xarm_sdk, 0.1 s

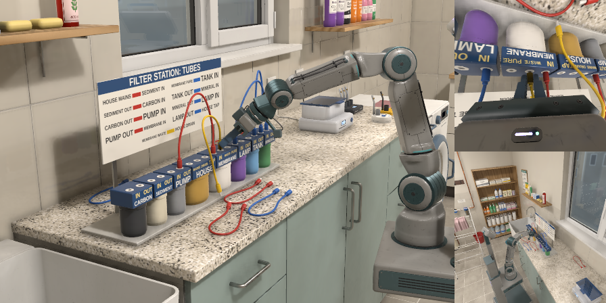R 633 149 1060, 73 11 -67, -16 99 -1, 13. Base. Camera 5 1840 1523, 33 -91 -26, -94 -34 -2
arm.set_servo_cartesian([633.3, 148.8, 1060.4, -179.5, 47.8, -170.7])
arm.set_gripper_position(97)
base.move(0.0, 0.0, 0.0)

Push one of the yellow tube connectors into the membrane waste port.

arm.set_servo_cartesian([633.3, 148.8, 1048.0, -179.6, 46.9, -170.8])
arm.set_gripper_position(0)
